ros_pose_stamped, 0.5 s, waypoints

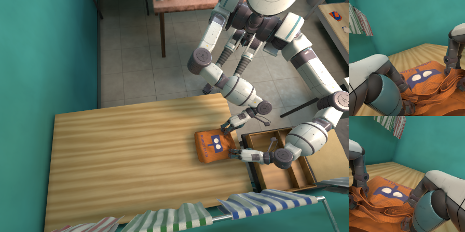R 764 216 855, 47 -8 -88, 63 -66 40, 4, tips 18 41 154, 30 65 155, 5 66 155. L 855 305 854, 5 -47 -88, -64 67 -39, 3, tips 23 -41 154, 31 -65 155, 6 -65 155. Base. Camera 1158 48 1814, -29 -16 -94, -55 83 3
right_pose: {position: {x: 0.7640, y: 0.2164, z: 0.8551}, orientation: {x: 0.889, y: 0.387, z: 0.206, w: 0.136}}
right_gripper: {position: 0.0036}
right_thumb: {thumb_x: 0.0182, thumb_y: 0.0415, thumb_z: 0.1536}
right_index: {index_x: 0.0297, index_y: 0.0648, index_z: 0.1550}
right_middle: {middle_x: 0.0047, middle_y: 0.0662, middle_z: 0.1550}
left_pose: {position: {x: 0.8552, y: 0.3053, z: 0.8539}, orientation: {x: 0.335, y: -0.910, z: 0.236, w: 0.061}}
left_gripper: {position: 0.0034}
left_thumb: {thumb_x: 0.0231, thumb_y: -0.0410, thumb_z: 0.1542}
left_index: {index_x: 0.0311, index_y: -0.0646, index_z: 0.1555}
left_middle: {middle_x: 0.0059, middle_y: -0.0650, middle_z: 0.1548}
base: {forward: 0.0000, left: 0.0000, turn_left: 0.000}

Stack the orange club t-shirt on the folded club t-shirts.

right_pose: {position: {x: 0.7626, y: 0.2187, z: 0.8519}, orientation: {x: 0.889, y: 0.387, z: 0.205, w: 0.135}}
right_gripper: {position: 0.0338}
right_thumb: {thumb_x: 0.0218, thumb_y: 0.0306, thumb_z: 0.1531}
right_index: {index_x: 0.0291, index_y: 0.0857, index_z: 0.1541}
right_middle: {middle_x: 0.0061, middle_y: 0.0847, middle_z: 0.1541}
left_pose: {position: {x: 0.8531, y: 0.3076, z: 0.8501}, orientation: {x: 0.334, y: -0.911, z: 0.234, w: 0.062}}
left_gripper: {position: 0.0336}
left_thumb: {thumb_x: 0.0213, thumb_y: -0.0319, thumb_z: 0.1531}
left_index: {index_x: 0.0296, index_y: -0.0858, index_z: 0.1543}
left_middle: {middle_x: 0.0057, middle_y: -0.0856, middle_z: 0.1542}
